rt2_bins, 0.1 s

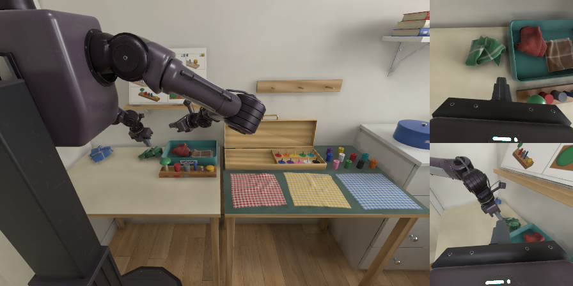R 465 -184 1095, 43 84 -34, 90 -43 7, 0. L 545 -12 944, 39 -14 -91, -17 -98 8, 0. Base. Camera -427 -432 1482, 88 4 -48, 3 -100 -2

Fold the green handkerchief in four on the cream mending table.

0 128 128 122 128 128 128 255 128 128 122 128 128 128 254 128 128 128
